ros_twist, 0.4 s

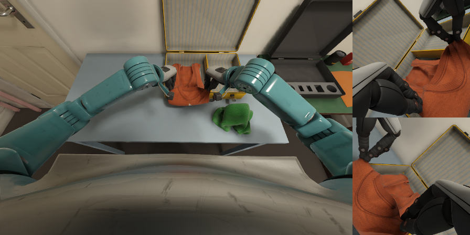R 464 -135 137, 11 4 -99, 92 38 12, 0, tips 15 39 125, 21 50 126, 4 51 126. L 465 28 137, 10 -5 -99, -89 43 -12, 0, tips 15 -41 126, 22 -47 125, 4 -50 127. Base. Head 1 66. Camera 130 1 554, 41 0 -91, 1 -100 0

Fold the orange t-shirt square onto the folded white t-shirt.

right_twist: {linear: {x: 0.092, y: 0.001, z: 0.008}, angular: {x: -0.01, y: 0.04, z: 0.00}}
right_gripper: {position: 0.000}
right_thumb: {thumb_x: 0.000, thumb_y: 0.000, thumb_z: 0.000}
right_index: {index_x: 0.000, index_y: 0.000, index_z: 0.000}
right_middle: {middle_x: 0.000, middle_y: 0.000, middle_z: 0.000}
left_twist: {linear: {x: 0.092, y: 0.001, z: 0.008}, angular: {x: 0.02, y: 0.04, z: 0.00}}
left_gripper: {position: 0.000}
left_thumb: {thumb_x: 0.000, thumb_y: 0.000, thumb_z: 0.000}
left_index: {index_x: 0.000, index_y: 0.000, index_z: 0.000}
left_middle: {middle_x: 0.000, middle_y: 0.000, middle_z: 0.000}
cmd_vel: {linear: {x: 0.000, y: 0.000}, angular: {z: 0.000}}
head: {pan: 0.00, tilt: 0.00}
